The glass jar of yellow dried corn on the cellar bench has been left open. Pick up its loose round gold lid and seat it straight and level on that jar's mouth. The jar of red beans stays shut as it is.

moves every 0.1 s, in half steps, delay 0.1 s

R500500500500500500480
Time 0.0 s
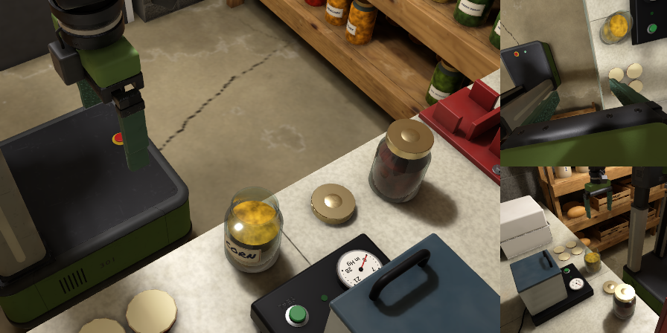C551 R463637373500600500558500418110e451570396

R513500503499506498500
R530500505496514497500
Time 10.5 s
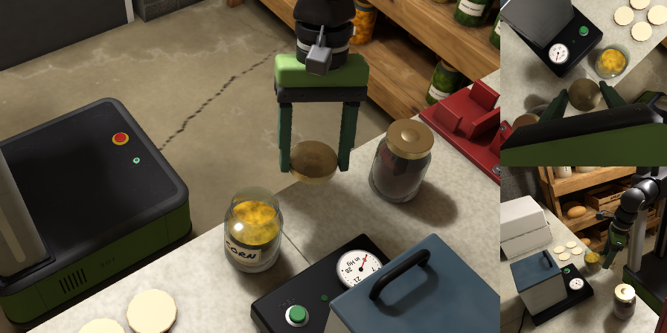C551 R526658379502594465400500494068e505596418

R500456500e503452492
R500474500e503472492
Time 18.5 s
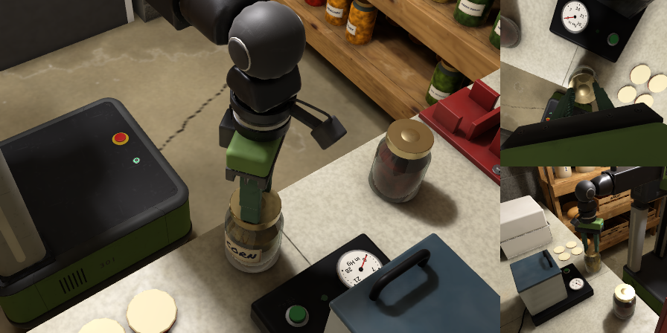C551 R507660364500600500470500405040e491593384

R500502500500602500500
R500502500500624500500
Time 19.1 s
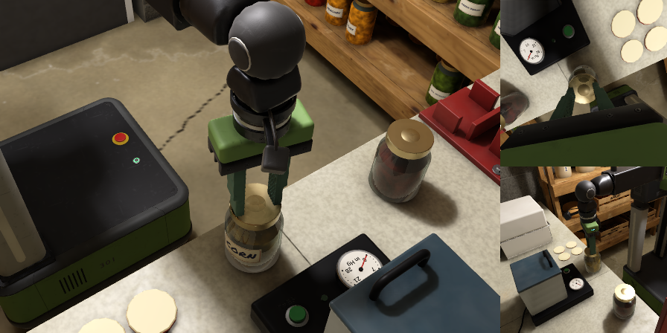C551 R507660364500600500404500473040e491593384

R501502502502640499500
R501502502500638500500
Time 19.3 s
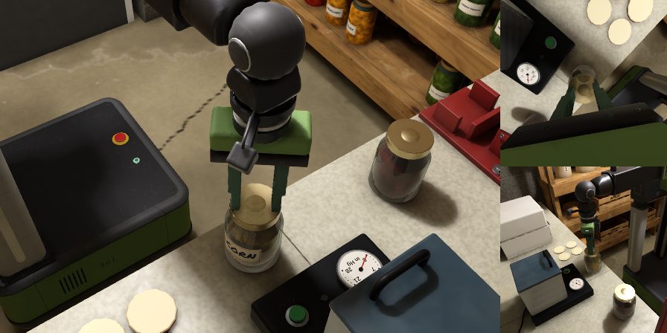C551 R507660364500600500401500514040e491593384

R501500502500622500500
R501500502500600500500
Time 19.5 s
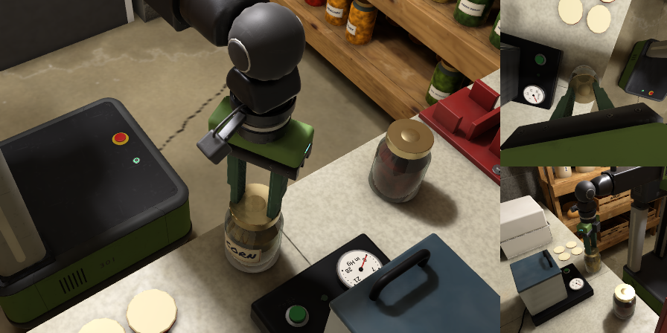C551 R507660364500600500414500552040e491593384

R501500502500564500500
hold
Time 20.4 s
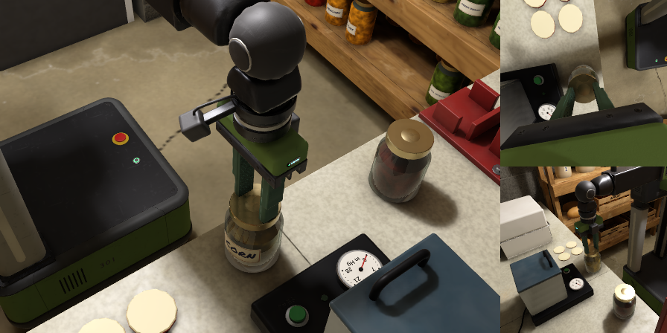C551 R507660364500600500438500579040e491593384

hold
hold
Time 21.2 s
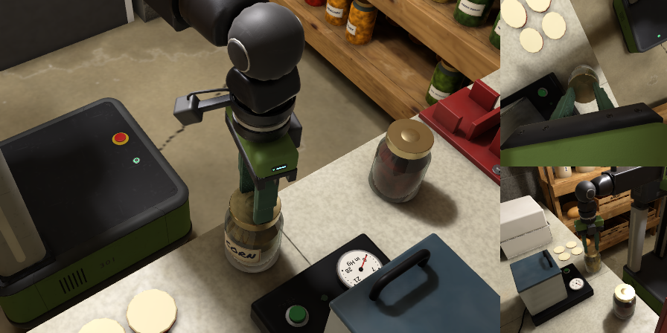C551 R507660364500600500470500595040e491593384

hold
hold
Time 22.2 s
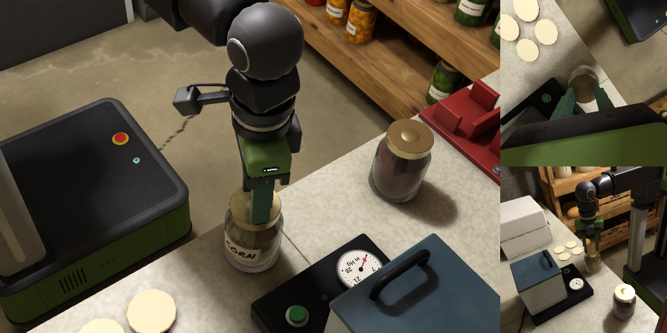C551 R507660364500600500481500598040e491594384

R501504502500566500500
R501504502500576500500
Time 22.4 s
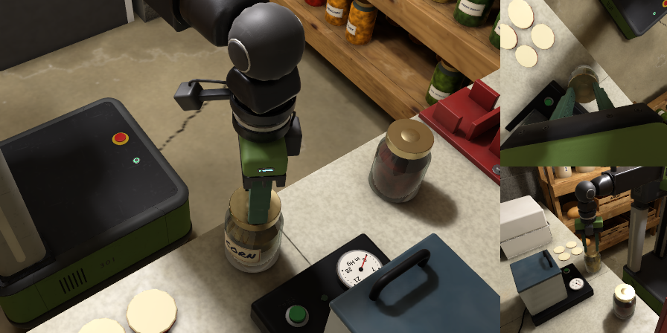C551 R507660364500600500495500600040e491594384

R501504502500572500500
R503504501501560502500
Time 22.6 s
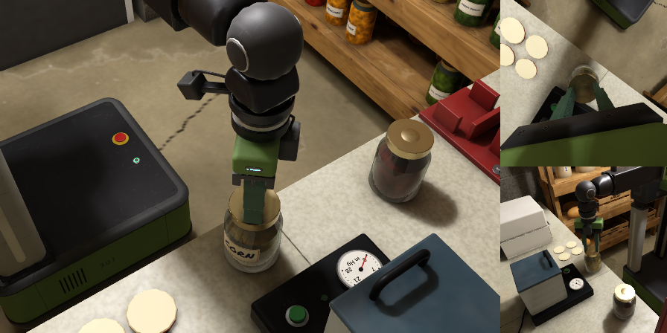C551 R506660364500600500517500598040e491594384

R505504502500538500500
hold
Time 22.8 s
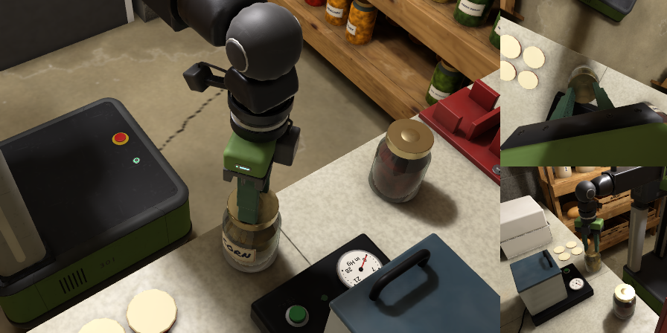C551 R506660365500600500533500594040e491594384

hold
hold
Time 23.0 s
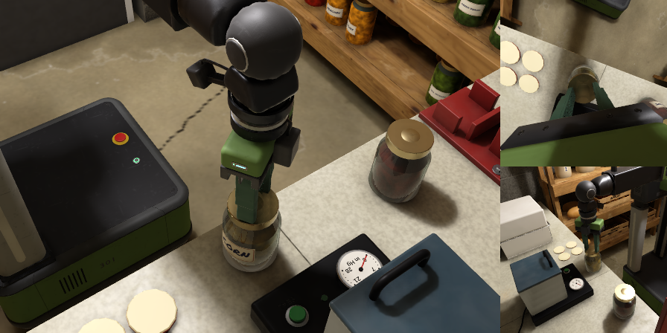C551 R506660365500600500537500593040e491594384

R506502499
R506494499e500490500
R506476499e500474500
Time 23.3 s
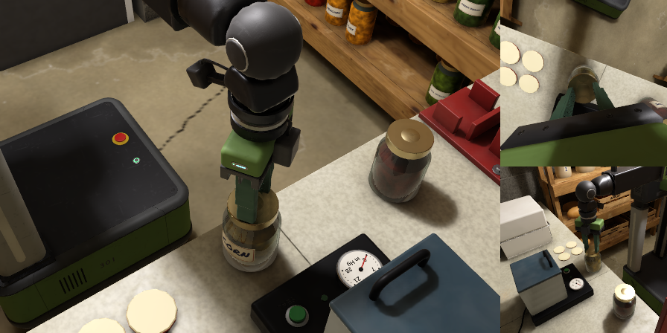C551 R506660365500600500537500593040e491594384

R506456499e500456500
R500436500e500444500
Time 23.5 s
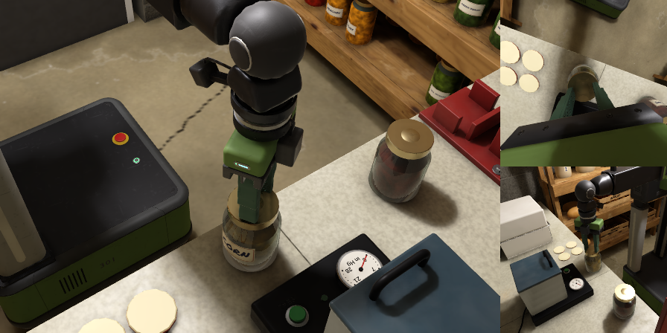C551 R507659364500600500537500593040e491592384

R498430501e500442500
R500434500e500442500
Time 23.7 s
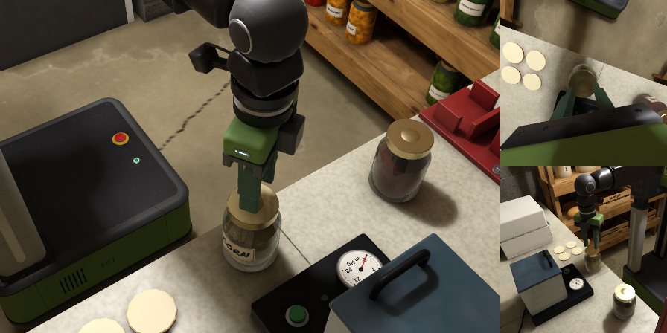C551 R507653365500600500538500593040e491588384

R500442500e500444500
R500458500e500458500
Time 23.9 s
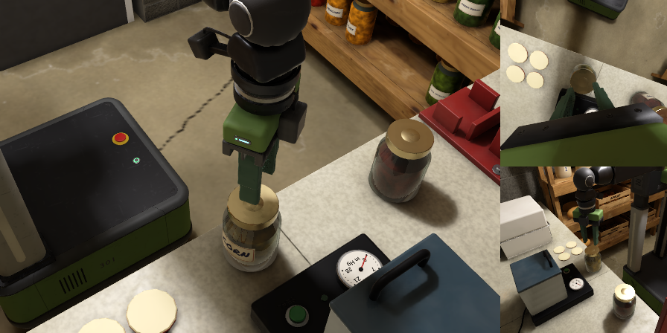C551 R507648365500600500538500593040e491583384

hold
hold
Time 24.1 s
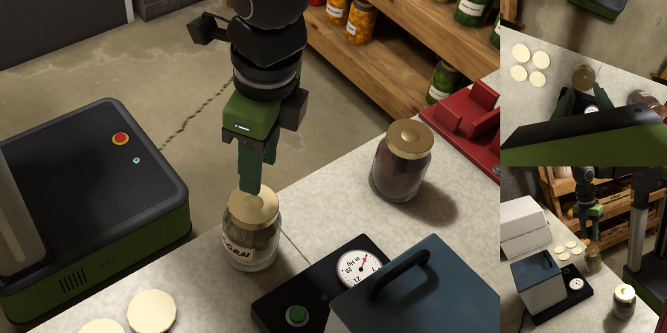C551 R507644365500600500538500593040e491578384

hold
hold
R501500502500500500540
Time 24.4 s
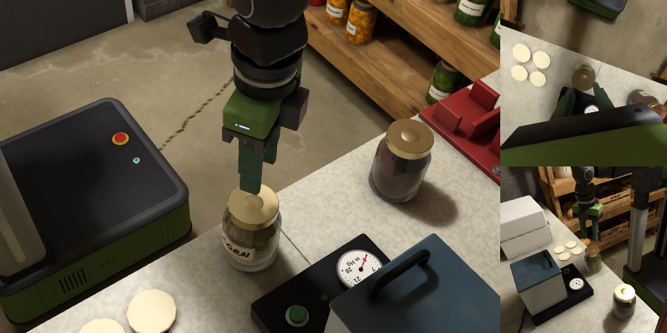C551 R507644364500600500538500593040e491577384

R500500500500500500540
R500500500500500500540
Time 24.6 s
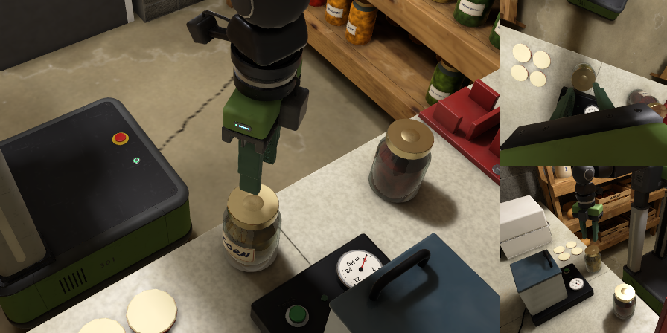C551 R507644364500600500538500593046e491577384

R500500500500500500530
hold
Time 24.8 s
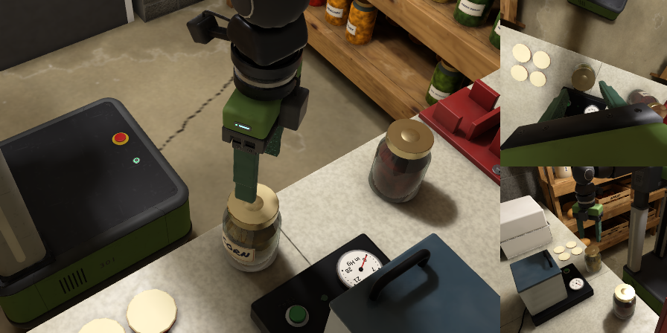C551 R507644364500600500538500593074e491577384

hold
hold
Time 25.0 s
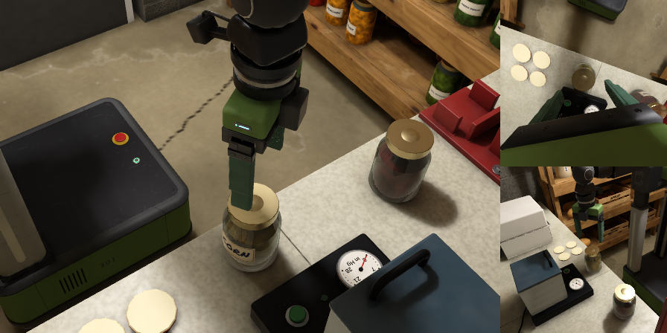C551 R507644364500600500538500593090e491577384

hold
hold
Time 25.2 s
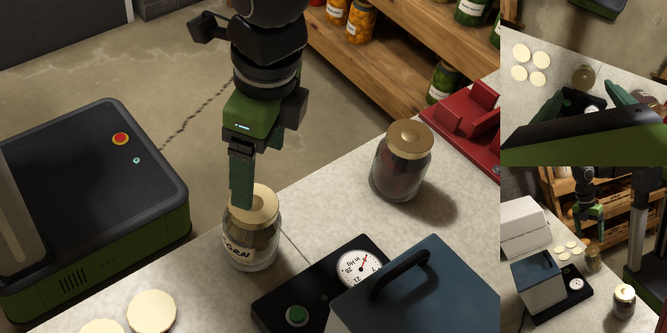C551 R507644364500600500538500592090e491577384

hold
hold
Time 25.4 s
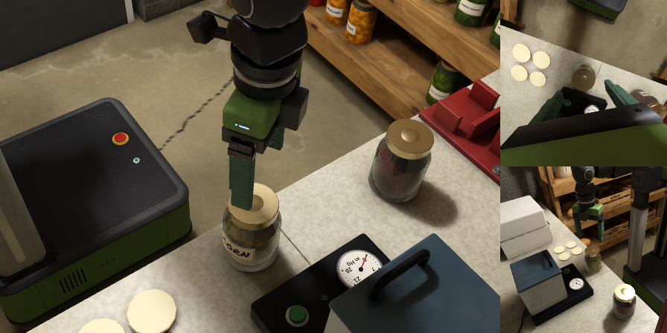C551 R507644364500600500538500593090e491577384

hold
hold
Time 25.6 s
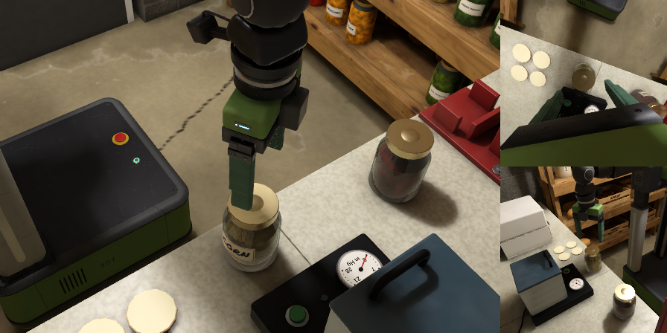C551 R507644364500600500538500593090e491577384

done
